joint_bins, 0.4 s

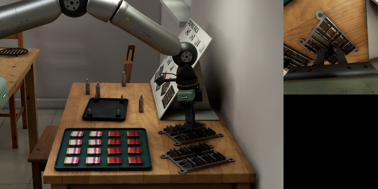R joints 5 64 4 58 -7 51 19, 753 -43 36, 13 -4 -99, 31 95 0, 32. Torso joints 580. Base. Camera 518 -1338 564, 6 95 -31, 100 -5 2

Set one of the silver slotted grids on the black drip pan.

128 128 128 128 128 128 128 0 128 128 128 128
